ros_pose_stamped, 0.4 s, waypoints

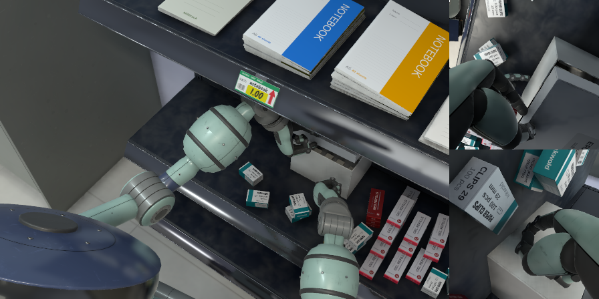R 696 -192 56, 86 -32 -39, 20 93 -32, 0, tips 33 78 95, 29 109 122, 6 40 64, -10 38 59. L 713 -93 198, 66 -65 -38, 45 -7 89, 3, tips 16 -39 123, 15 -69 125, 6 -45 62, -10 -43 56. Camera -107 -348 1250, 52 33 -79, 47 -88 -6
right_pose: {position: {x: 0.6961, y: -0.1919, z: 0.0559}, orientation: {x: 0.000, y: 0.834, z: -0.190, w: 0.517}}
right_gripper: {position: 0.0000}
right_thumb: {thumb_x: 0.0331, thumb_y: 0.0783, thumb_z: 0.0949}
right_index: {index_x: 0.0289, index_y: 0.1094, index_z: 0.1216}
right_middle: {middle_x: 0.0056, middle_y: 0.0402, middle_z: 0.0637}
right_ring: {ring_x: -0.0103, ring_y: 0.0379, ring_z: 0.0588}
left_pose: {position: {x: 0.7129, y: -0.0926, z: 0.1982}, orientation: {x: 0.717, y: 0.419, z: 0.142, w: 0.539}}
left_gripper: {position: 0.0031}
left_thumb: {thumb_x: 0.0161, thumb_y: -0.0387, thumb_z: 0.1232}
left_index: {index_x: 0.0151, index_y: -0.0685, index_z: 0.1254}
left_middle: {middle_x: 0.0062, middle_y: -0.0450, middle_z: 0.0625}
left_ring: {ring_x: -0.0103, ring_y: -0.0433, ring_z: 0.0560}

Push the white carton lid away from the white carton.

right_pose: {position: {x: 0.6813, y: -0.1963, z: 0.0787}, orientation: {x: 0.001, y: 0.834, z: -0.189, w: 0.519}}
right_thumb: {thumb_x: 0.0330, thumb_y: 0.0785, thumb_z: 0.0952}
right_index: {index_x: 0.0291, index_y: 0.1098, index_z: 0.1217}
right_middle: {middle_x: 0.0056, middle_y: 0.0402, middle_z: 0.0636}
right_ring: {ring_x: -0.0103, ring_y: 0.0379, ring_z: 0.0587}
left_pose: {position: {x: 0.7125, y: -0.0926, z: 0.1982}, orientation: {x: 0.716, y: 0.419, z: 0.142, w: 0.539}}
left_gripper: {position: 0.0000}
left_thumb: {thumb_x: 0.0171, thumb_y: -0.0537, thumb_z: 0.1174}
left_index: {index_x: 0.0178, index_y: -0.0504, index_z: 0.1201}
left_middle: {middle_x: 0.0062, middle_y: -0.0450, middle_z: 0.0628}
